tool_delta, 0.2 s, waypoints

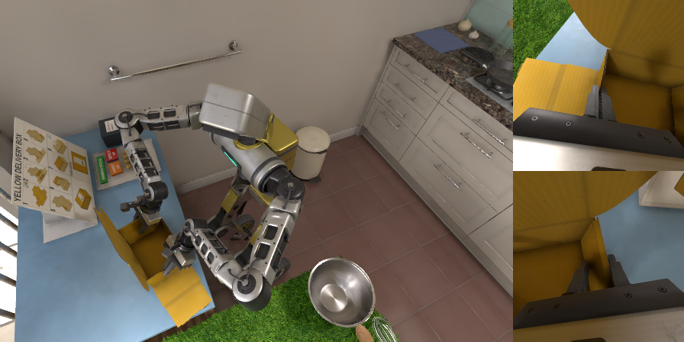R -410 1006 492, -49 85 -19, -61 -18 77, 36. L -277 1006 327, -53 74 -42, -62 0 78, 2. Base. Camera 1057, 2 80 60, 100 -3 0

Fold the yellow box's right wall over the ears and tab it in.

R498503504496499498487 L500500501500500500498
